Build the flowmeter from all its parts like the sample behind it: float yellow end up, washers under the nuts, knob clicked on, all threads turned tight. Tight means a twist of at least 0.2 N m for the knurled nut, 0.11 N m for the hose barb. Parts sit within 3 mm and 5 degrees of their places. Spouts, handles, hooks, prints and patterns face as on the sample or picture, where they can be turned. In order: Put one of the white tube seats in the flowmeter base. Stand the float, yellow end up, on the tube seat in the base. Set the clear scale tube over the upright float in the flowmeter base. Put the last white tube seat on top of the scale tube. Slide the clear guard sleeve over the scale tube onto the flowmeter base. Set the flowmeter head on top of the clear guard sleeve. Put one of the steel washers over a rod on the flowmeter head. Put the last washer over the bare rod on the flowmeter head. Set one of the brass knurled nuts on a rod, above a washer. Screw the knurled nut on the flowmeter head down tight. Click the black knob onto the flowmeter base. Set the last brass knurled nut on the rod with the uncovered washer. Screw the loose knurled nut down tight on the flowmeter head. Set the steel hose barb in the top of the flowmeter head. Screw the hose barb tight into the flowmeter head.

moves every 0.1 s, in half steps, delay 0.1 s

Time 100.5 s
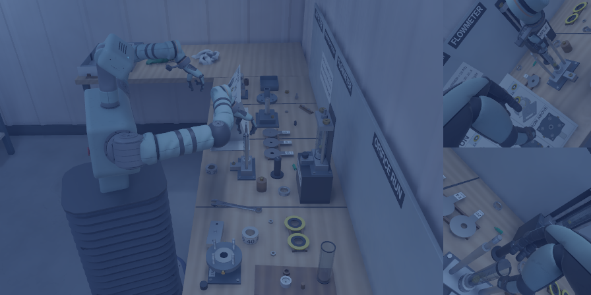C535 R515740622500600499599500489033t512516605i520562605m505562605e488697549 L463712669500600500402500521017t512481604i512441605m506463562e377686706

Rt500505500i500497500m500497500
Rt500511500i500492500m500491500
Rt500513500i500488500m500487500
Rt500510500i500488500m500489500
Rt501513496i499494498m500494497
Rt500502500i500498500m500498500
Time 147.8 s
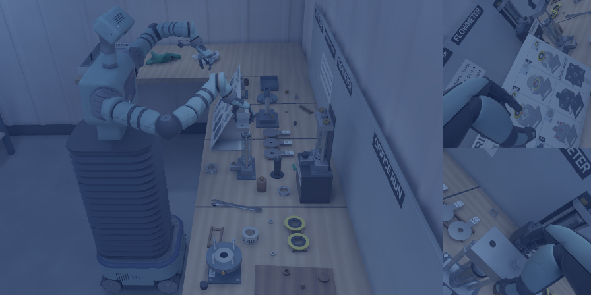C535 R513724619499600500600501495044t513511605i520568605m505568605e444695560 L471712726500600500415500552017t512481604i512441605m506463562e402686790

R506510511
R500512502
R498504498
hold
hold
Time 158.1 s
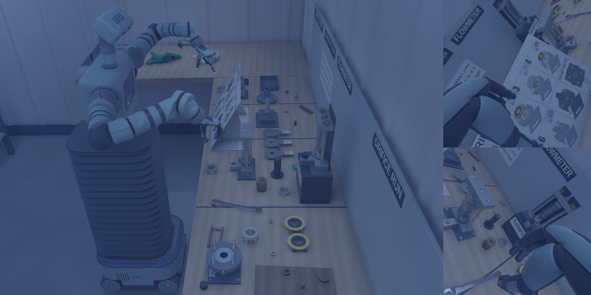C535 R483714568500600500595500531031t513518604i520561605m505561606e396681526 L471712726500600500415500552060t513510603i513413604m506463562e402686790

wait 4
R498498500
hold
hold
R496498501 B500502498
B499507491
B498515481
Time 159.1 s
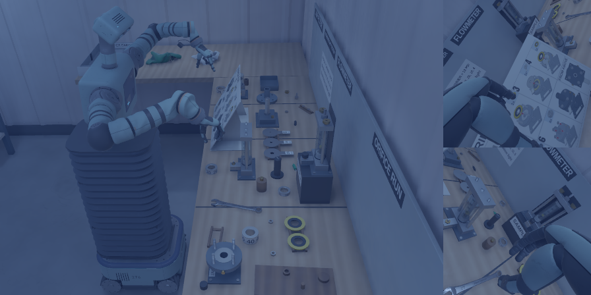C535 R482714568500600500595500531031t513518604i520561605m505561606e396681527 L471712726500600500415500552060t513510603i513413604m506463562e403686791

B498523472
B498530463
B498536454
B497543446
R501498502 B497549439
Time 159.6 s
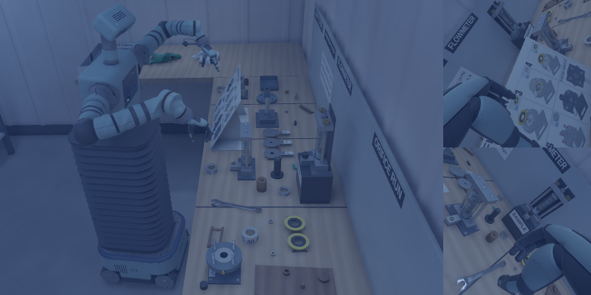C535 R470714568500600500598500519031t513518604i520561605m505561606e380681538 L478712727500600500422500562060t513510603i513413604m506463562e418686799

B497553434
B497556429
B497559425
B498562422
B498563421
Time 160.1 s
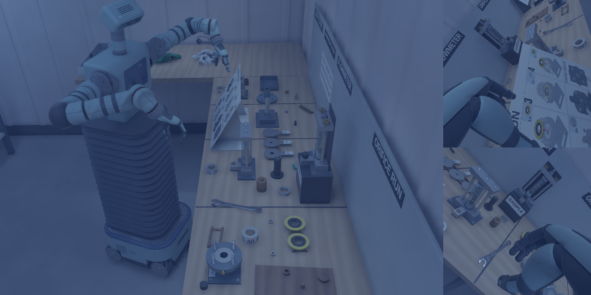C535 R445714575500600500600500493031t513518604i520561605m505561606e349681569 L493712726500600500440500580060t513510603i513413604m506463562e454686811

B498563422
B497562423
B497560425
B498556429
B498552434
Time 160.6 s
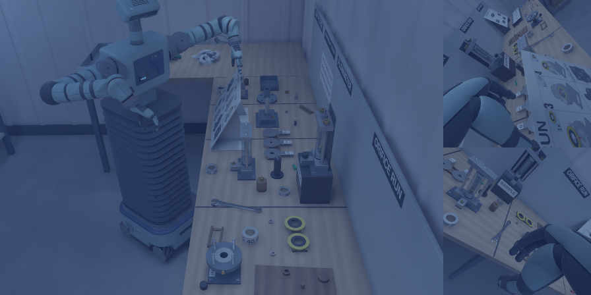C535 R419714590500600500593500464031t513518604i520561605m505561606e326681613 L511712720500600500467500594060t513510603i513413604m506463562e498686813

B497548440
B497543446
B498536454
B498529463
B498522472
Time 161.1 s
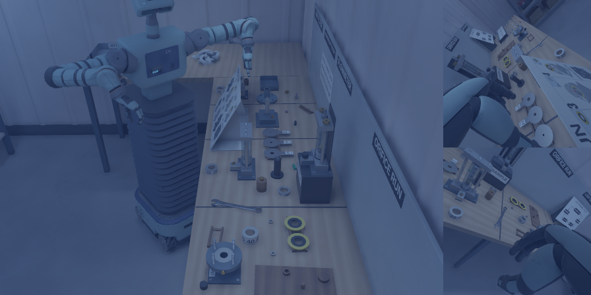C535 R404713606500600500583500444031t513518604i520561605m505561606e318681648 L522712713500600500489500599060t513510603i513413604m506463562e530686806

B498515481
B499507491
hold
hold
hold
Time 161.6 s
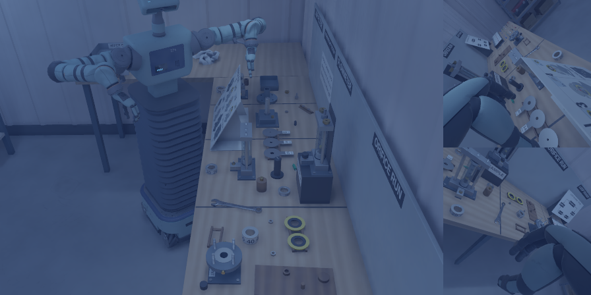C535 R400714611500600500579500439031t513518604i520561605m505561606e317681659 L524712710500600500495500600060t513510603i513413604m506463562e538686802

hold
hold
hold
hold
hold
